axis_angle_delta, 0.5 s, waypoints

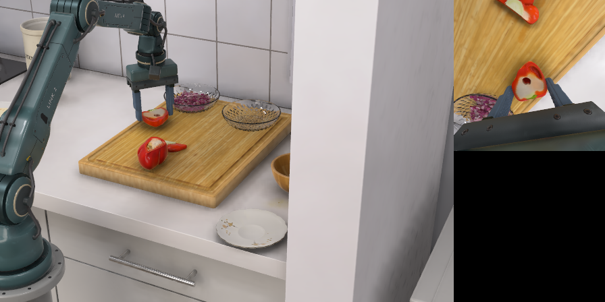R 571 58 59, 0 0 -100, -77 64 0, 66. Camera -803 -840 799, 79 41 -46, 45 -89 -1

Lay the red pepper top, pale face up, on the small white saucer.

position: -4.0 -5.8 5.5; rotation: -0.10 -0.92 -0.37 0.1; gripper: 6.3
